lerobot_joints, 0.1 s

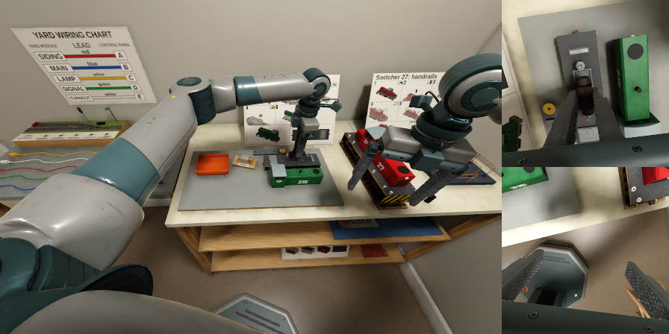R joints 100 44 -84 124 -77 96 -100, 486 -193 192, 0 0 -100, 0 -100 0, 128. L joints 88 14 -87 75 88 -91 -7, 690 28 88, 0 -1 -100, -93 -38 0, 23. Torso joints 636. Camera 132 25 561, 64 23 -73, 33 -94 0
{"right_j1.pos": 99.5, "right_j2.pos": 44.4, "right_j3.pos": -84.3, "right_j4.pos": 123.8, "right_j5.pos": -77.5, "right_j6.pos": 96.4, "right_j7.pos": -99.5, "right_grip.pos": 100, "left_j1.pos": 88.4, "left_j2.pos": 13.8, "left_j3.pos": -87.4, "left_j4.pos": 75.1, "left_j5.pos": 87.8, "left_j6.pos": -91.3, "left_j7.pos": -6.6, "left_grip.pos": 18, "t1.pos": 635.9}

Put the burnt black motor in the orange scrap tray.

{"right_j1.pos": 99.6, "right_j2.pos": 44.3, "right_j3.pos": -84.3, "right_j4.pos": 123.8, "right_j5.pos": -77.5, "right_j6.pos": 96.5, "right_j7.pos": -99.5, "right_grip.pos": 100, "left_j1.pos": 90.8, "left_j2.pos": 20.0, "left_j3.pos": -86.7, "left_j4.pos": 82.1, "left_j5.pos": 90.3, "left_j6.pos": -93.2, "left_j7.pos": -5.7, "left_grip.pos": 0, "t1.pos": 635.9}
